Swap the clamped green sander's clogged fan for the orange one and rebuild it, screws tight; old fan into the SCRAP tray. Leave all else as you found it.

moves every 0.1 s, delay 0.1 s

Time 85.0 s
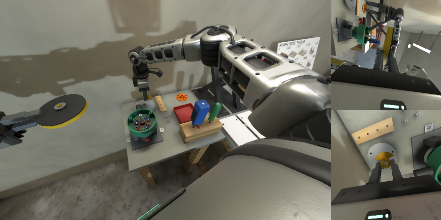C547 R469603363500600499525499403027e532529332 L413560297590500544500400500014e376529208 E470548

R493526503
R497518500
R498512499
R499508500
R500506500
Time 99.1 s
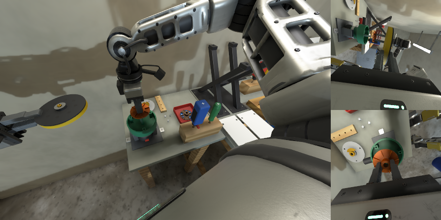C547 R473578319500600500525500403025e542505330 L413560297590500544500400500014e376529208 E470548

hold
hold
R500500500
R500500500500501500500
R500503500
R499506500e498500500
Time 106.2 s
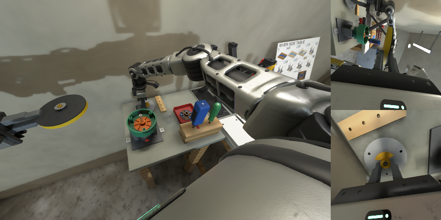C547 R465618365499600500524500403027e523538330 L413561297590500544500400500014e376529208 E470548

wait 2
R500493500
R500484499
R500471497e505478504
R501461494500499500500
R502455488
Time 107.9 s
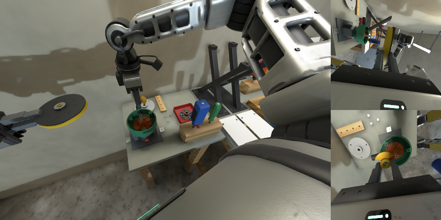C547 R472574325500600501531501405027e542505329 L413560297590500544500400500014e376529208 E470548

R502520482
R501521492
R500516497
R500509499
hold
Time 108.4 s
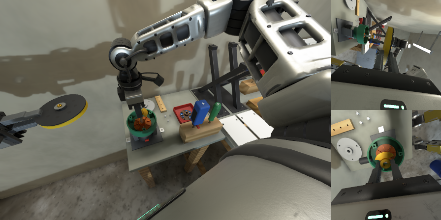C547 R473583318499600500532500405027e541507330 L413560297590500544500400500014e376529208 E470548

hold
hold
R499502500
R499505500
R499508500
R500510500
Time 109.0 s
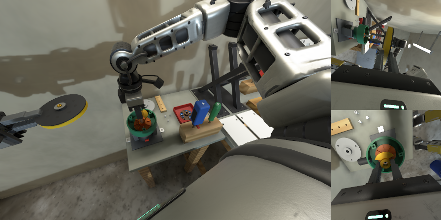C547 R472585318499600500532500405027e540508330 L413560297590500544500400500014e376529208 E470548

R500510500
R500508500
hold
hold
hold
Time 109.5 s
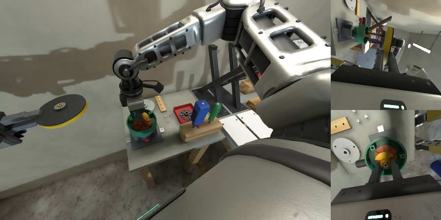C547 R472589318499600500532500405027e539510331 L413560297590500544500400500014e376529208 E470548

R500504500
R500508500
R500510500500499499500
R500511500
R500509500
R500506500
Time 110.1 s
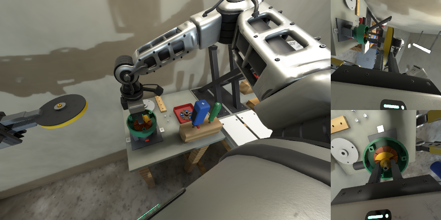C547 R472593318500600500533500406027e538512331 L413560297590500544500400500014e376529208 E470548

hold
hold
hold
R500500500500500500513
hold
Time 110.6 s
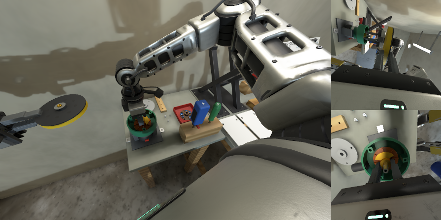C547 R472595318500600500533500406027e538513332 L413560297590500544500400500014e376529208 E470548

hold
hold
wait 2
R500492500
R500481500
R501467501e506480495
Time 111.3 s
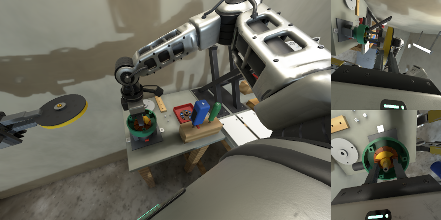C547 R472592318500600500533500406040e538512331 L413560297590500544500400500014e376529208 E470548

R502457503500501500500e510477494
R504461510
R507475519500501500510
R511495529500502500500
R513513538500503500500
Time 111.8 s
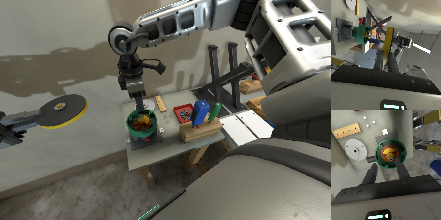C547 R474575324500600500531500405050e544504329 L413560297590500544500400500014e376529208 E470548

R511526544500503500500
R506533547500503500500
R496537548500503500500
R485538546501503500500
R477538543501503500500
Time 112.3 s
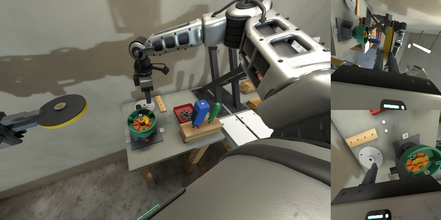C547 R476591349500600499525499403050e545515332 L413560297590500544500400500014e376529208 E470548

R474539538501503500500
R479542528
R486543518501501501500
R492534509
R496522503
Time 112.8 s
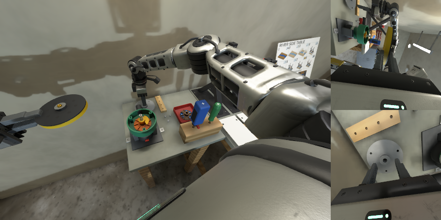C547 R467613365500600500522500402050e526533331 L413560297590500544500400500014e376529208 E470548

R498511500
hold
hold
hold
R499503500500501500500
R499507500
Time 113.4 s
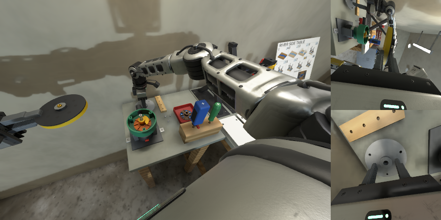C547 R466618365500600500522500402050e524537330 L413560297590500544500400500014e376529208 E470548

R499509499
R500507500
R500504500
hold
hold
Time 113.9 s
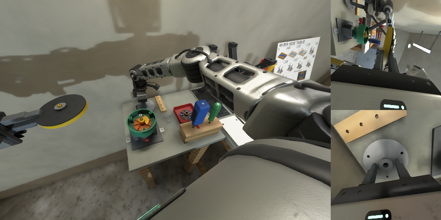C547 R466621365500600500521500402050e522539329 L413560297590500544500400500014e376529208 E470548

R500500500500500500460
R500500500500500500460
R500500500500500500467
hold
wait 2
R500492500
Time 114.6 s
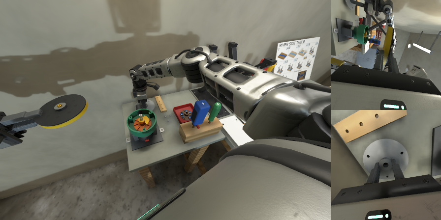C547 R466621365500600500521500402033e522539329 L413560297590500544500400500014e376529208 E470548

R500482500e502486503
R500466500
R500452499
R502444498
R504443495499501499500
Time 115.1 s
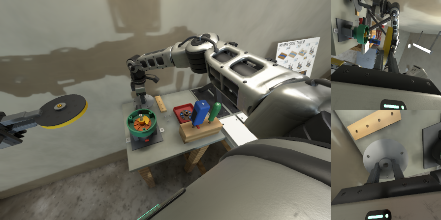C547 R465607365500600501521501402033e525530331 L413560297590500544500400500014e376529208 E470548

R509450487499502499500
R516459479500504500500
R523470469500506500500
R527480460499507500500e538476497
R522487452499508500500
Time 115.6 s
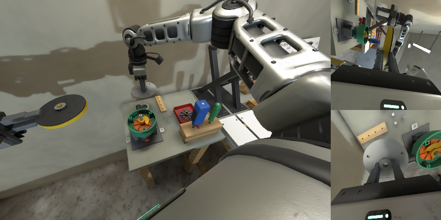C547 R472582356500600501515501401033e539514332 L413560297590500544500400500014e376529208 E470548

R512491447499508500500
R497493443500508499500
R486495444500509499500
R484501455499507500500
R488508469499505500500
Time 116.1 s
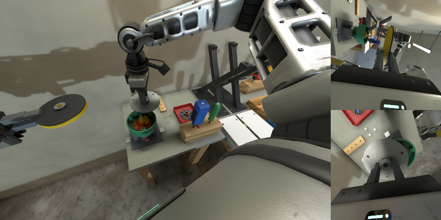C547 R476576327500600501500501400033e546504329 L413560297590500544500400500014e376529208 E470548

R494514483
R497515493
R499509498
hold
hold
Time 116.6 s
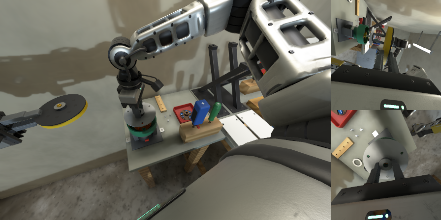C547 R473582318501600500495500400033e541505330 L413560297590500544500400500014e376529208 E470548

R500503500500500501500
R500506501
R500509501
R500510500e496500500
R500510499e496500500
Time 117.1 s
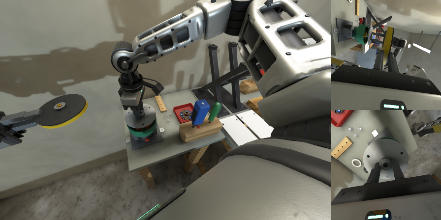C547 R473585318500600500495500400033e541507330 L413560297590500544500400500014e376529208 E470548

R500508500e498503501
R501505500
hold
hold
hold
R500503500
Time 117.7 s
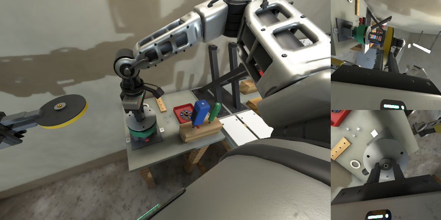C547 R473588318500600500495500400033e540508330 L413560297590500544500400500014e376529208 E470548

R500506500
R500507500
R499505500
R499503500
hold
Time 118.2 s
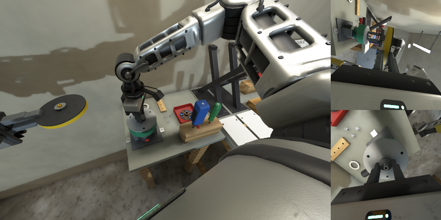C547 R473591318500600500495500400033e539509331 L413560297590500544500400500014e376529208 E470548

hold
R500500500500500500518
R500499500
hold
hold
hold
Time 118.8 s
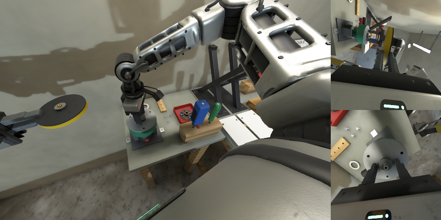C547 R473591318500600500495500400051e539509331 L413560297590500544500400500014e376529208 E470548

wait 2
R500493500
R501484500
R502473501
R505467503500501500471
R513473508500502500500
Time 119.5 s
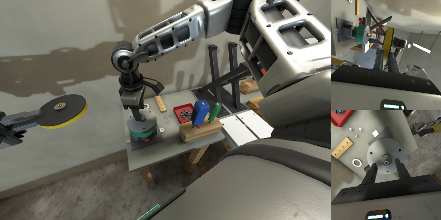C547 R473582319499600500495500400051e541506330 L413560297590500544500400500014e376529208 E470548

R522485514500503500500
R532499522500504500500
R540512527500505500500e539508498
R539521526500505500500
R534526522500505499500
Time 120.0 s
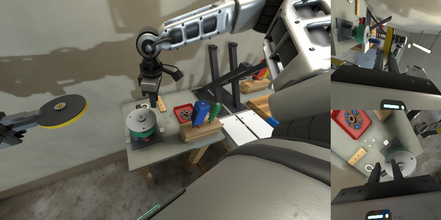C547 R489580330499600500487500401022e557505329 L413560297590500544500400500014e376529208 E470548

R528532518500504499500
R522538515500503500500
R516544511500502500500
R510548507500502500500e500527505
R505548503e497526505
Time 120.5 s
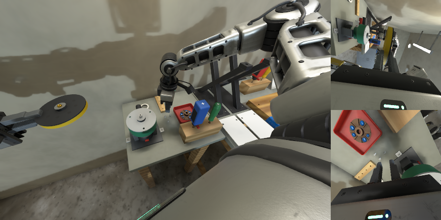C547 R502601338500600500481499402022e568516329 L413560297590500544500400500014e376529208 E470548

R502545501
R500533500
R499520500
R499509500
hold
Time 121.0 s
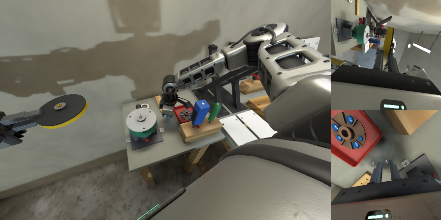C547 R503619339500600500481499402022e564526331 L413560297590500544500400500014e376529208 E470548

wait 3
R501502500
R501505500
R501507500501500499500
R500506500
R500503500
